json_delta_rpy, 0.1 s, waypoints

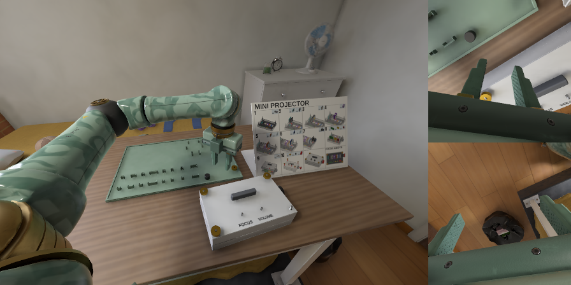R 401 -442 981, 0 0 -100, -56 83 0, 110. L 511 255 924, -1 0 -100, 7 -100 0, 37. Base. Head 36 35. Camera 184 51 1283, 66 47 -58, 58 -81 0

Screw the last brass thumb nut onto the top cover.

{"right": {"position": {"x": -0.3, "y": 0.1, "z": 0.7}}, "left": {"position": {"x": 40.3, "y": 0.4, "z": -0.3}, "rotation": {"roll": -0.1, "pitch": -0.1, "yaw": 37.9}}, "base": {"forward": 0.0, "left": 0.1, "turn_left": 0.0}, "head": {"pan": -0.3, "tilt": 0.2}}
